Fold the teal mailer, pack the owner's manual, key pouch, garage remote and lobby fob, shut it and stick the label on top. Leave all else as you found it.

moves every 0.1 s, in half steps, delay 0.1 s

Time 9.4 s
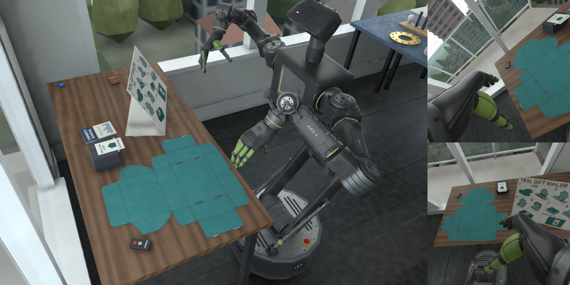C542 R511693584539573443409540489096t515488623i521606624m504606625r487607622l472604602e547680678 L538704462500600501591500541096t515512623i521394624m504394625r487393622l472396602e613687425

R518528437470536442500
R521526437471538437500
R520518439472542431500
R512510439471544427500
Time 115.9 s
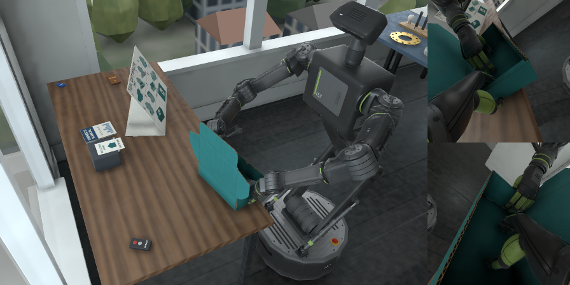C542 R525784509495600497546500411077t516500624i521592625m504592625r488592621l473593608e545732597 L545780477496600496565500424017t515457622i521425625m504424625r487424621l473425609e616685438

Li500513497r500505500l500501500
hold
Lt503481491i500511498l500501500
Lt501491497i500505500m500502500r500501500
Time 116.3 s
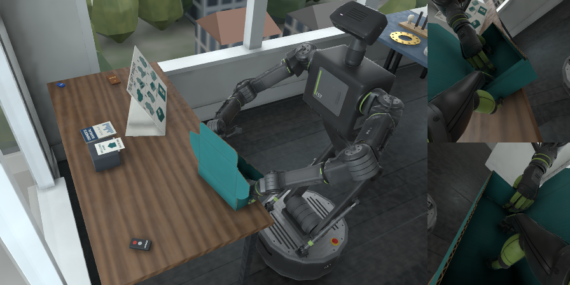C542 R525784509495600497546500411077t516500624i521591625m504592625r488592621l473593608e546732597 L546780477496600496565500424014t515456622i521427625m504426624r487426622l473426609e616686438

Lt500501500i500499500m500499500r500499500l500499500
Ll500501500
Li500499500m500499500r500499500l500502500
hold
Lm500501500r500502500
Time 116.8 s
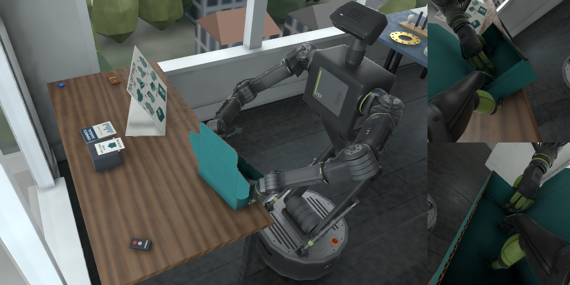C542 R525784509495600497546500411077t516500624i521592625m504592625r488592621l473593608e546732597 L545780477496600496565499424018t515458622i521426625m504425624r487425622l473428609e616685438

Lm500504500r500505500l500501500
Lt500497499m500507500r500506500
Li500501500
L498498501t501496499i500504500m500506499r501505499
Li500507500m500506499r501505499
Lt501495498m500507498r501505499
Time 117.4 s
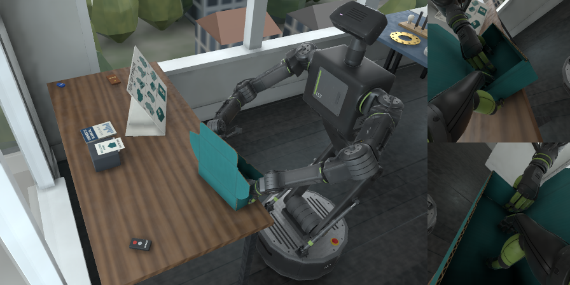C542 R525784509495600497546500411077t516500624i521592625m504592625r488592621l473593608e545732597 L545780477496600496565499424017t515459623i521427625m504428625r487429622l473429609e616685438

Lt501494498i500505500r500505499
L502500499t501493497i500505499m500507498r500505499
Lt501492497r500505499
Lt501499499m501503499r500503499l500505500
Lt502489496i500509498m501504499
Lt503479490i499515496m501507498r501504499
